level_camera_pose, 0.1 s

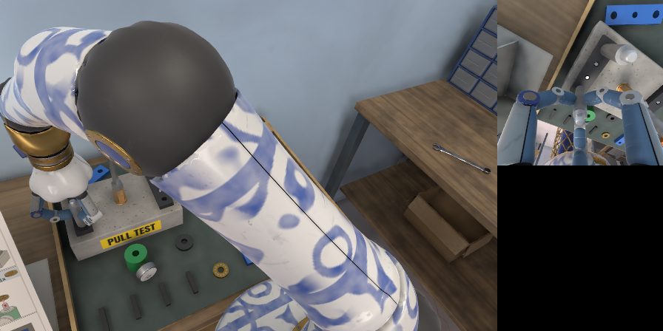R -252 553 364, 1 100 0, 88 0 48, 13, tips 0 -14 132, 13 7 132, -13 7 132. Base. Camera 1453, 8 73 68, 99 -11 0
R437638341501600500588500548013t500500500i500500500m500500500 B500500500

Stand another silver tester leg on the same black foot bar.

R437640341500600500588500548000t500505497i492496495m507497496
